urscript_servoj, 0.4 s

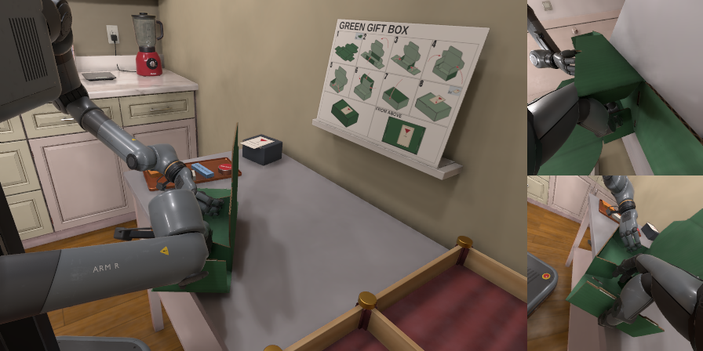R joints 26 50 -53 92 -89 51 113, 424 -77 57, 0 3 -100, 1 100 3, 77, tips 17 0 124, 28 93 124, 6 93 124, -17 93 121. L joints -22 39 -33 114 30 -7 -83, 448 168 37, 87 6 -49, -6 100 0, 0, tips 18 -39 122, 24 -53 125, 6 -52 124, -13 -50 120. Torso joints 759. Base. Camera 559 -601 529, 2 89 -45, 100 0 4
servoj([0.4480, 0.8782, -0.9172, 1.5971, -1.5580, 0.8964, 1.9647]) # right
rq_move(51) # right
set_thumb([0.017, 0.000, 0.124]) # right
set_index([0.028, 0.093, 0.124]) # right
set_middle([0.006, 0.093, 0.124]) # right
set_ring([-0.017, 0.093, 0.121]) # right
servoj([-0.3759, 0.6880, -0.5808, 1.9977, 0.5239, -0.1245, -1.4438]) # left
rq_move(255) # left
set_thumb([0.018, -0.039, 0.122]) # left
set_index([0.024, -0.053, 0.125]) # left
set_middle([0.006, -0.052, 0.124]) # left
set_ring([-0.013, -0.050, 0.120]) # left
set_torso([0.759])
set_base([0.000, 0.000, 0.0000])

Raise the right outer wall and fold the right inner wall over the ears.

servoj([0.5914, 0.8264, -0.9904, 1.6465, -1.7345, 0.9617, 2.2400]) # right
rq_move(88) # right
set_thumb([0.018, 0.004, 0.124]) # right
set_index([0.028, 0.093, 0.125]) # right
set_ring([-0.017, 0.094, 0.121]) # right
servoj([-0.3822, 0.6570, -0.5824, 1.9676, 0.5080, -0.0917, -1.4670]) # left
set_thumb([0.020, -0.063, 0.111]) # left
set_index([0.023, -0.036, 0.117]) # left
set_middle([0.006, -0.045, 0.121]) # left
set_ring([-0.013, -0.047, 0.119]) # left
set_base([0.000, 0.000, -0.0001])
